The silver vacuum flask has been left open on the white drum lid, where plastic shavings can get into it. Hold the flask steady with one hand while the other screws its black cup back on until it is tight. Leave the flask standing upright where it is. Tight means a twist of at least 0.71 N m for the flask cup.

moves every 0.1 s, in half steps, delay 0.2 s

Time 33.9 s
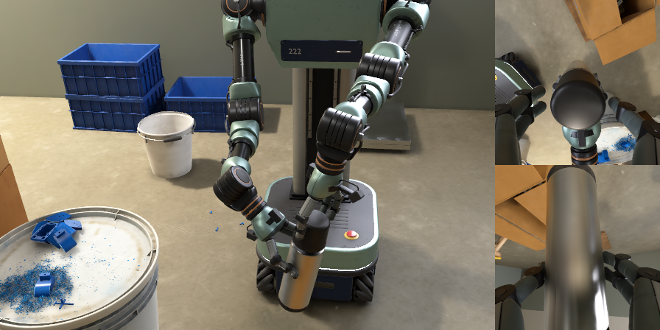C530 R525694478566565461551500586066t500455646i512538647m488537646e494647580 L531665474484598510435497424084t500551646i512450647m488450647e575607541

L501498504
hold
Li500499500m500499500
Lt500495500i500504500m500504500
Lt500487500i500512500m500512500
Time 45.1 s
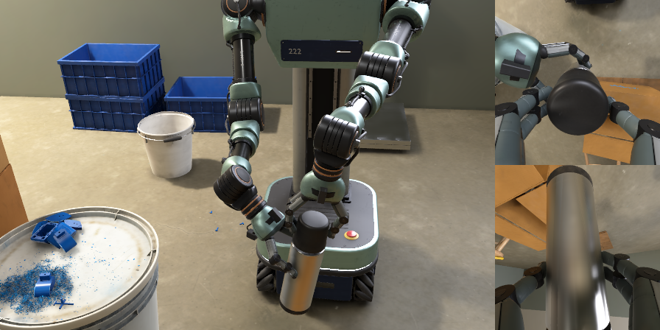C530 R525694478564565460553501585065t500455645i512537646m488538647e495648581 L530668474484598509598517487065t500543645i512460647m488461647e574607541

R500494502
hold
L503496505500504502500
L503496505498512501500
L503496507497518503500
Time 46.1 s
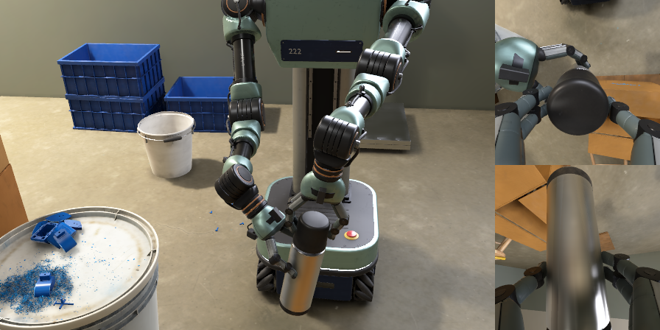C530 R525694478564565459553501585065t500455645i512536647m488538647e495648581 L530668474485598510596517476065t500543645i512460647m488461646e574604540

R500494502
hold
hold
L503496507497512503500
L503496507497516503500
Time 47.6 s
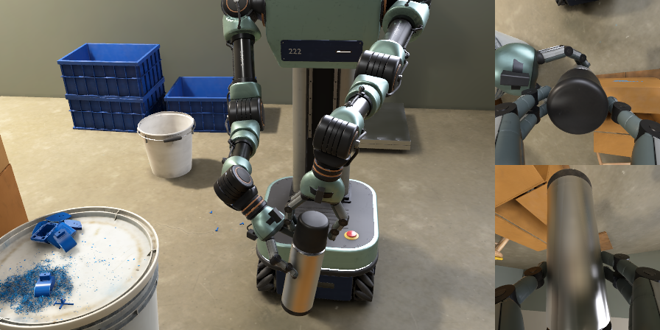C530 R525694478565565461551500586065t500455645i512536647m488538647e494647580 L530668474484598510594518470072t500546645i512457647m488458647e574605540

Li500492499
R500494502498502501500
hold
hold
Ri500481497m500474493
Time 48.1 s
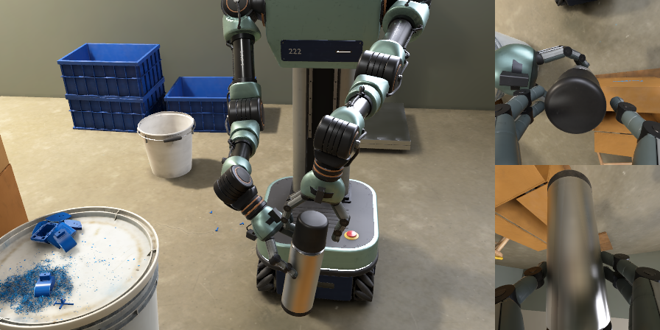C530 R525694478564565460552501586065t500455645i512536647m488538647e494647581 L530668474484598510594518469089t500554645i512448647m488447647e574605540

hold
hold
L503488505
L505474503
L508456500
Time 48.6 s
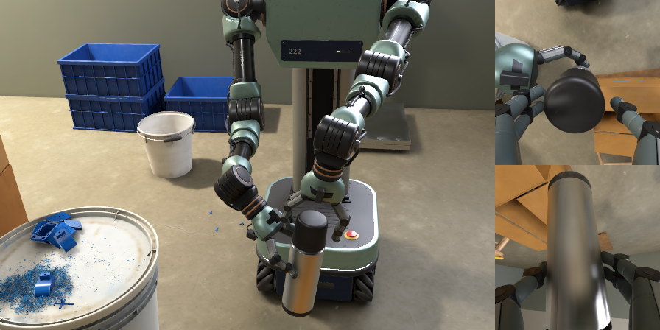C530 R525694478564565460552501586065t500455645i512536647m488538647e494647581 L530668474484598510594518469089t500554645i512447647m488447647e574605540

L513440499
L513436499
L510444500500502500500
L508456502
L505466503
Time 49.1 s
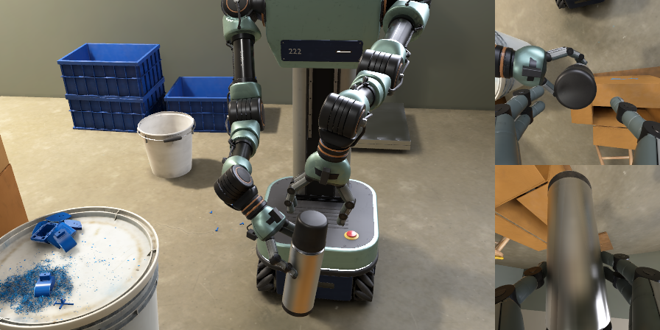C530 R525694478564565460552501586065t500455645i512536647m488538647e494647581 L533655473484598510594518470089t500554645i512447647m488447647e575605540

L503478503
hold
hold
hold
L503498505
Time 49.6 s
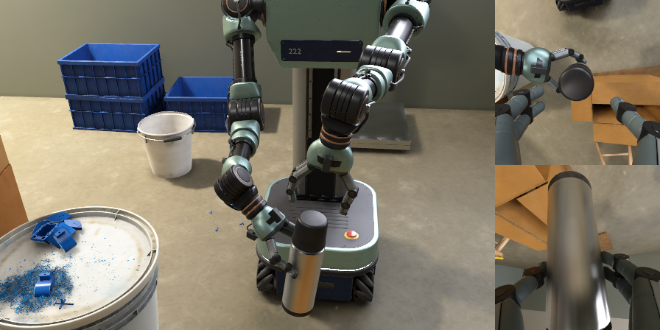C530 R525694478564565460552501586065t500455645i512536647m488538647e494647581 L533649472484598510593518469089t500554645i512447647m488447647e575602539

hold
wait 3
L501498502
hold
hold
hold
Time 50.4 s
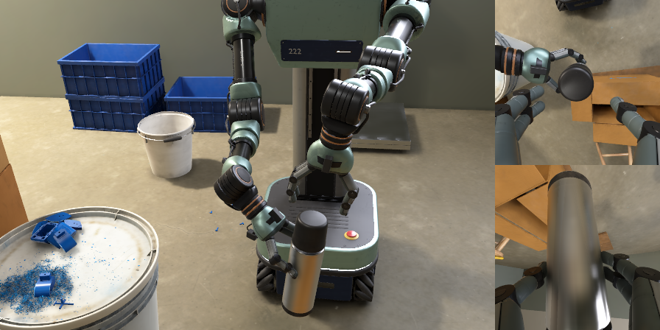C530 R525694478564565460552501586065t500455645i512536647m488538647e494647581 L533650472484598510593518469089t500554645i512447647m488447647e575601539

R488490509500506500500
R473488518499512498500
R458486529499518498500
R446484537497524497500
R430480543497530497500
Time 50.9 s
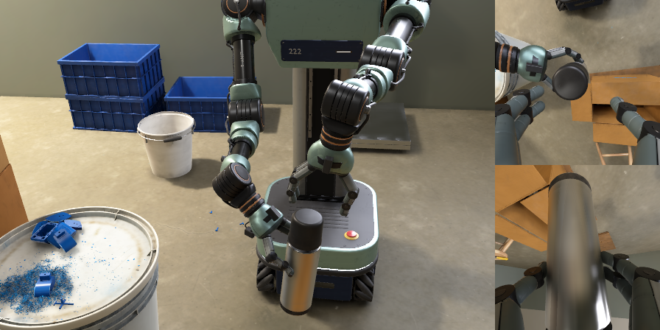C530 R521693480563564456557501582065t500455645i512536647m488538647e493652587 L533650472484598510593518469089t500554645i512447647m488447647e575601539

R421478549497534495500
R418476551495536495500
R418478552495536497500 L501498504
R420478551497536497500
R421478549497536497500
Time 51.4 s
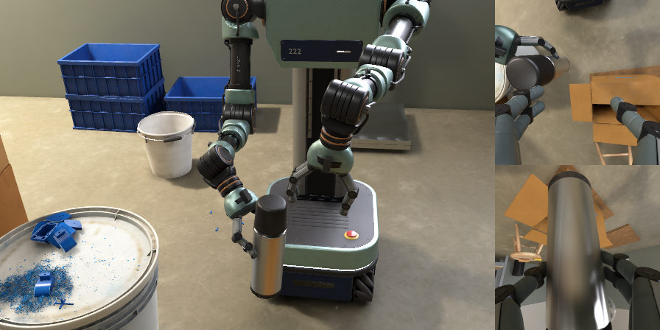C530 R501689492548561437579500561065t500455645i512536647m488538647e485661609 L533650472484598510593518469089t500554645i512447647m488447647e575601539

R418478551495536497500
R418478551495534497500
R416480552497536497500
R416482552497536497500
R416482552497538497500
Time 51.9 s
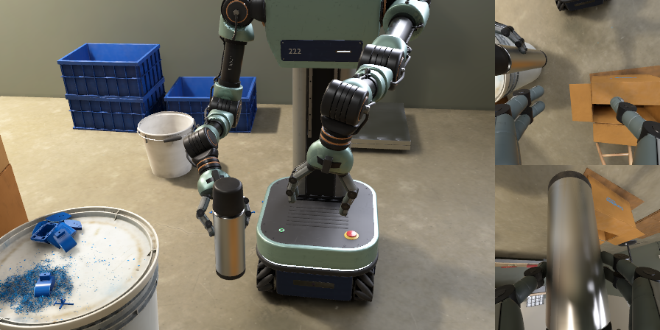C530 R478685505527558423595499532065t500455645i512536647m488538647e470661631 L533650472484598510593518469089t500554645i512447647m488447647e575601539

R418482551497536497500
R418484551499536498500
R420486551498536500500
R423486548498534500500
R425488546498532500500
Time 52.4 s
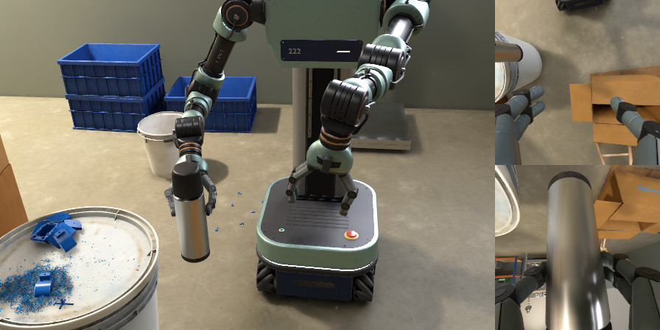C530 R457682517504556418600496502065t500455645i512536647m488538647e455653645 L533650472485598510593518469089t500554645i512447647m488447647e575601539

R428490545498530500500
R428492545498530500500
R431492541498530500500
R428492545500532500500
R425492546500532500500
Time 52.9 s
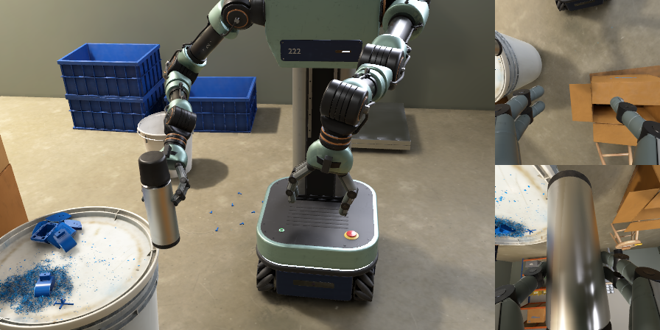C530 R434681530479555420596495471065t500455645i512536647m488538647e435633656 L533650472485598510593518469089t500554645i512447647m488447647e575601539

R421492547500532502500
R416494550500534502500
R418494551500534500500
R428506545500530500500
R445520532500522502500
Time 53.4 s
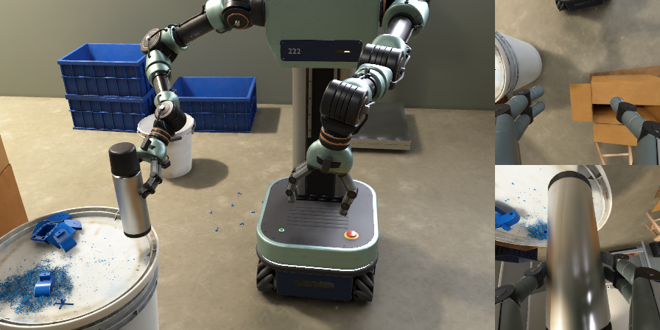C530 R412680543456556429583496445065t500455645i512536647m488538647e420610653 L533650472485598510593518469089t500554645i512447647m488447647e575601539

R470534522500514500500
R491538510
R501532502
R504522501
R504508501
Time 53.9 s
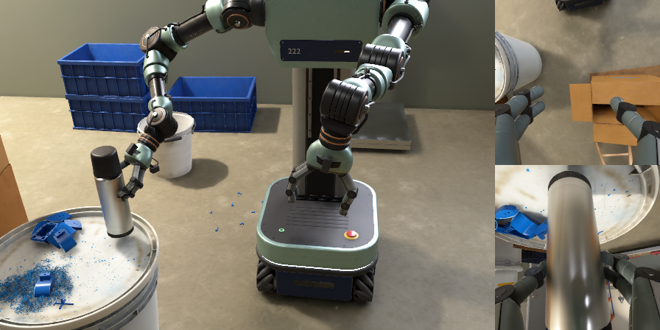C530 R402689549447556436575496434065t500455645i512536647m488538647e428622658 L533650472485598510593518469089t500554645i512447647m488447647e575601539

R503500503498500501500
hold
hold
hold
hold
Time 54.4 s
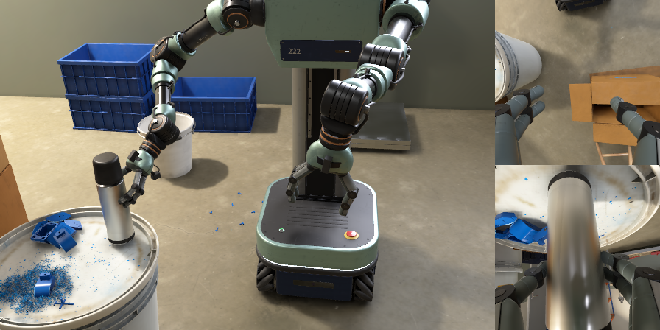C530 R402692549447555436575495434065t500455645i512536647m488538647e430626658 L533650472485598510593518469089t500554645i512447647m488447647e575601539

R504492501
R504490501
hold
hold
hold
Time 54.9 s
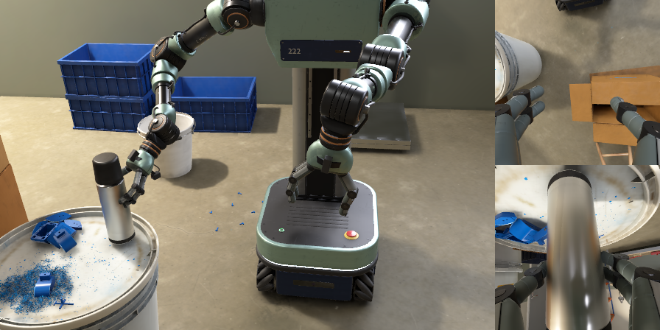C530 R402692549447555436575495434065t500455645i512536647m488538647e430626658 L533650472485598510593518469089t500554645i512447647m488447647e575601539

R502496500
R500500500501500502500
R500502498
R500502498
R500502500
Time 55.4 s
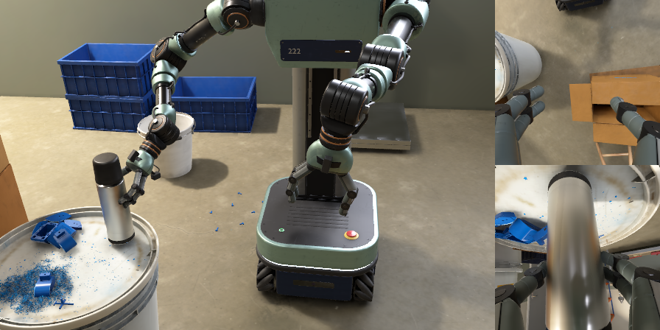C530 R402692548447555436575496434065t500455645i512536647m488538647e431627658 L533650472485598510593518469089t500554645i512447647m488447647e575601539

R500500502501500502500
R501500502
R504500501
R504500501
R503500503
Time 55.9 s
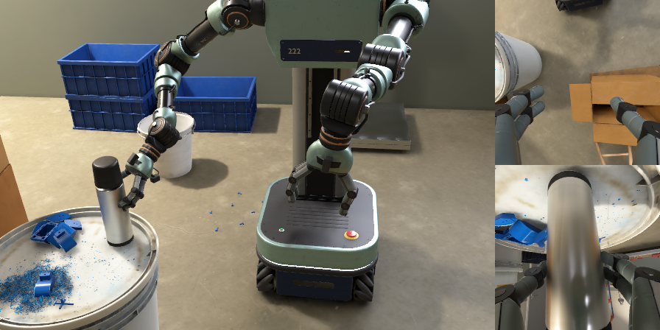C530 R401695548446556437575498434065t500455645i512536647m488538647e434631658 L533650472485598510593518469089t500554645i512447647m488447647e575601539

R501502502
R501494502
hold
hold
hold
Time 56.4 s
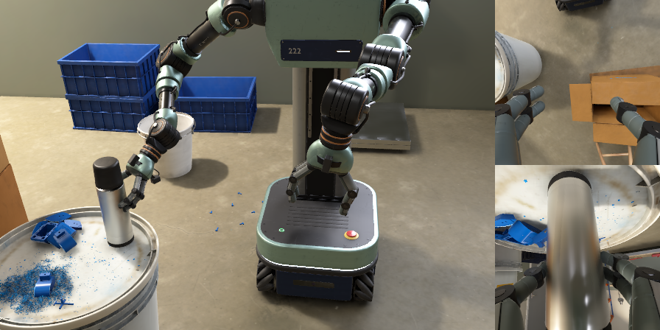C530 R401695548446556437575498434065t500455645i512536647m488538647e434631658 L533650472485598510593518469089t500554645i512447647m488447647e575601539

hold
hold
hold
hold
hold
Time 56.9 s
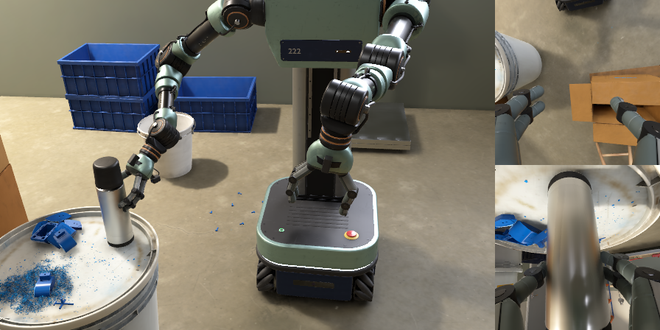C530 R401695548446556437575498434065t500455645i512536647m488538647e434631658 L533650472485598510593518469089t500554645i512447647m488447647e575601539

hold
R502498500t500517498i500488498m500484496
Rt500503500i500498500m500497500
Rt500499500i500501500m500501500
Rt500498500i500503500m500503500
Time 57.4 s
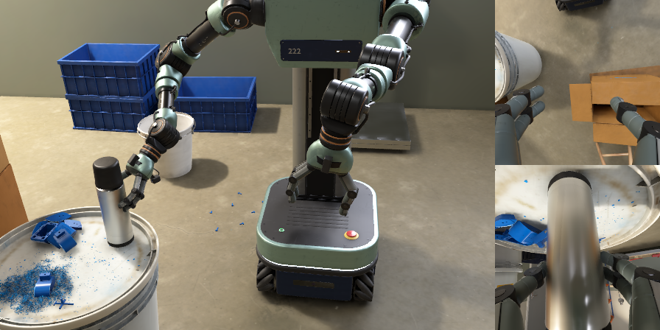C530 R401695548446556437575498434066t500454645i512536647m488538647e434631658 L533650472485598510593518469089t500554645i512447647m488447647e575601539

Rt500498500i500504500m500504500
Rt500495500i500509500m500509500
Rt500486500i500518500m500516500
Rt500484500i500522500m500520500
Rt500489500
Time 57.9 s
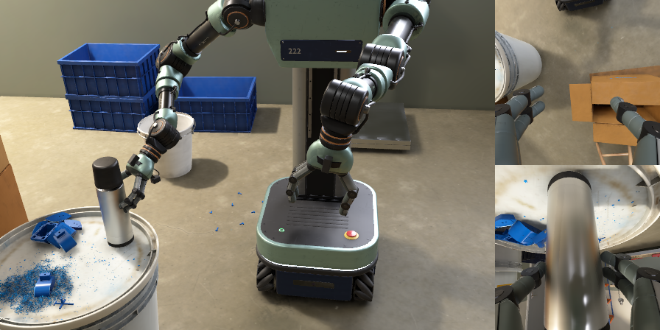C530 R401695548446556437575498434078t500448645i512542647m488544647e434631658 L533650472485598510593518469089t500554645i512447647m488447647e575601539

Rt500496500
hold
Rt500501500
Rt500501500
hold
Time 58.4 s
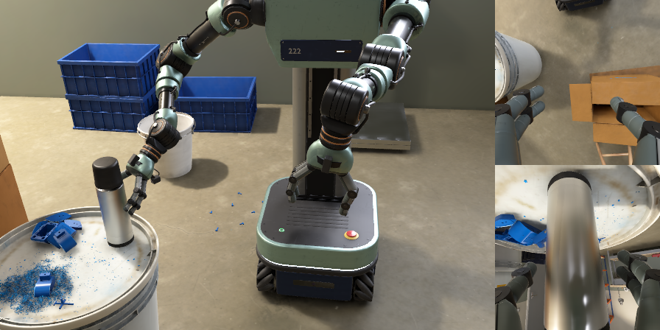C530 R401695548446556437575498434109t500436645i512562647m488562647e434631658 L533650472485598510593518469089t500554645i512447647m488447647e575601539

R503496505
R511496513500502500500
R521496524
R529498534500504500500
R536496537
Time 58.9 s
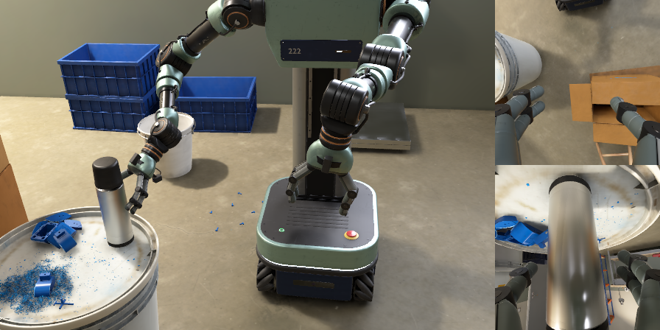C530 R403695549446556437574498433108t500437645i512562647m488562647e434631659 L533650472485598510593518469089t500554645i512447647m488447647e575601539

R538496538500504500500
R538498538500504500500
R540498538498504500500
R539498536500504500500
R534498529500504500500
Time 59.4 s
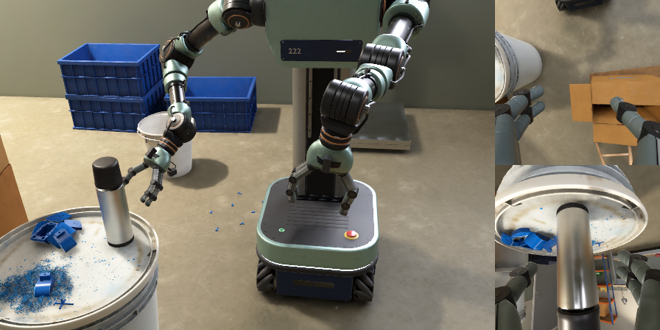C530 R413695559444556439572497431108t500437645i512562647m488562647e436628666 L533650472485598510593518469089t500554645i512447647m488447647e575601539

R529498523
R521498517500502500500
R514498511
hold
hold
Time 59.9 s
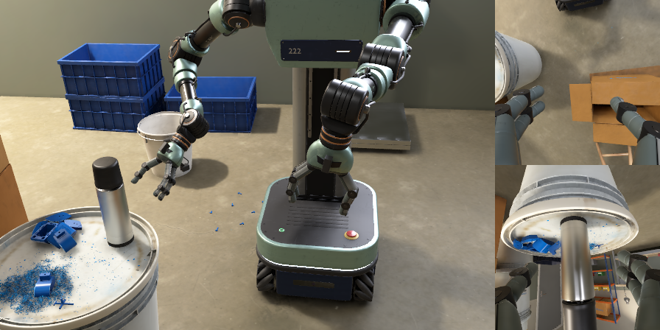C530 R420695566442556441570497429108t500437645i512562647m488562647e442630672 L533650472485598510593518469089t500554645i512447647m488447647e575601539

hold
hold
hold
hold
R500500500
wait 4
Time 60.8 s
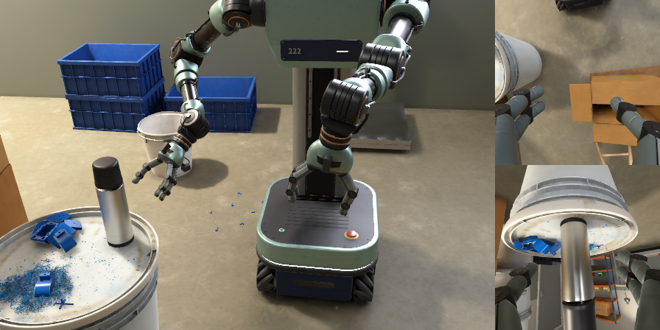C530 R420695566442556441570497429108t500437645i512562647m488562647e443630672 L533650472485598510593518469089t500554645i512447647m488447647e575601539

hold
hold
hold
hold
hold
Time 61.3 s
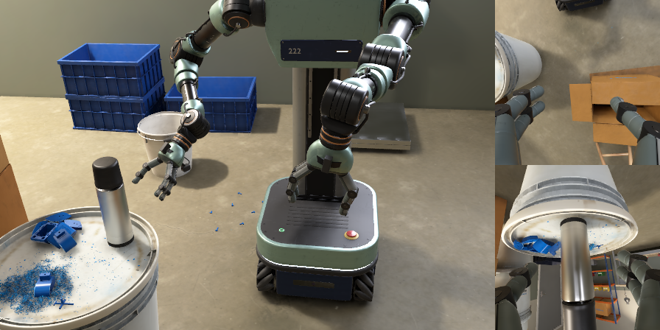C530 R420695566442556441570497429108t500437645i512562647m488562647e443630672 L533650472485598510593518469089t500554645i512447647m488447647e575601539

hold
hold
hold
hold
hold
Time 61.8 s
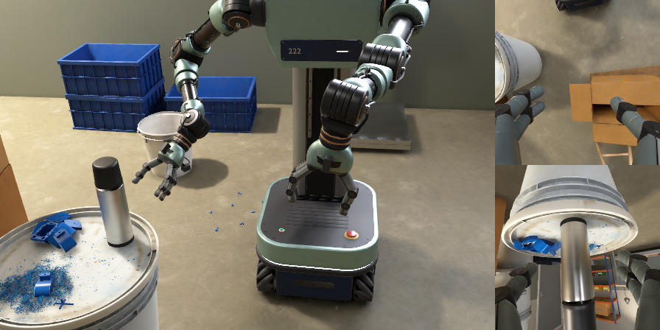C530 R420695566442556441570497429108t500437645i512562647m488562647e443630672 L533650472485598510593518469089t500554645i512447647m488447647e575601539

done
